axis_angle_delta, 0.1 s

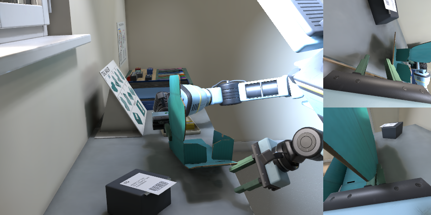R 655 -104 883, -4 94 -35, 100 4 0, 2. L 533 258 877, 67 -49 -56, 3 -73 68, 45. Base. Camera 788 1132 1282, -8 -97 -23, -99 9 -4

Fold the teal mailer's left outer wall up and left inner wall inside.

right position: -0.1 0.5 0.1; rotation: 0.99 0.10 0.00 0.7; gripper: 0.0
left position: 0.7 -1.7 3.6; rotation: 0.83 0.27 -0.49 0.2; gripper: 4.5
base: 0.0 0.0 0.0
